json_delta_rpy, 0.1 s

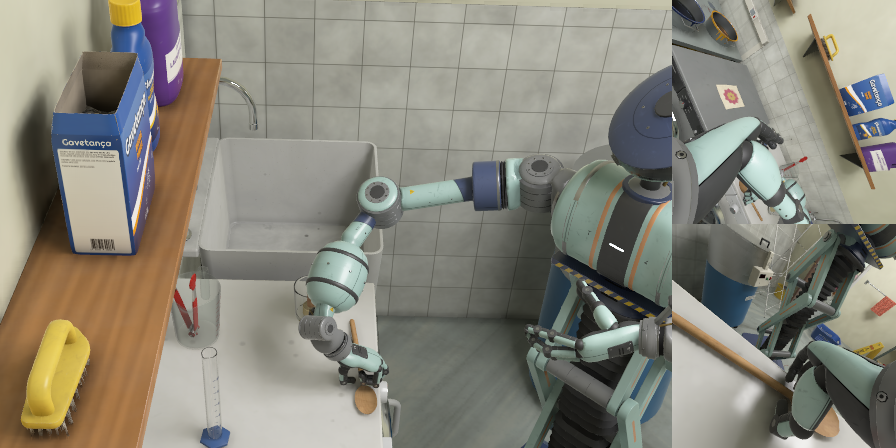R 458 -344 1, -1 0 -100, -78 63 0, 16, tips 17 25 106, 17 69 107, 6 44 75, -10 40 66. L 471 73 513, -16 -99 0, -90 15 42, 96, tips 15 12 123, 21 -106 124, 4 -106 125, -13 -107 122. Camera 1533 575 1508, -58 -55 -60, -71 71 3

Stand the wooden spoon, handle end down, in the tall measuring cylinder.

{"right": {"position": {"x": -0.6, "y": 0.6, "z": -2.8}}}
